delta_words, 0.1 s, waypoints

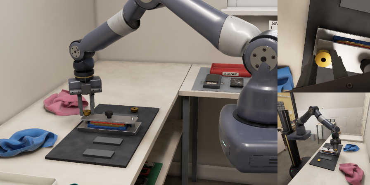R -197 486 1264, 0 100 0, 97 0 24, 27. Base. Camera 557, -1 32 95, 100 2 0

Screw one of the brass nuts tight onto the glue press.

R left 1 down 1 cw 42 close 10 B500500500
